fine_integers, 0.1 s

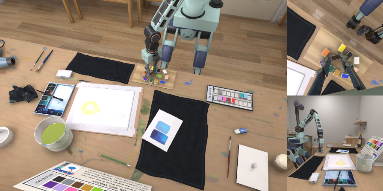R 439 -160 37, -1 0 -100, -75 66 1, 38. Base. Camera 1176 5 936, -52 -16 -84, -26 97 -2
43948,-16045,3707,12951,-28572,-67,3821,0,0,0

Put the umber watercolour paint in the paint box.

43999,-16072,3333,12964,-28584,-57,3880,-1,0,0
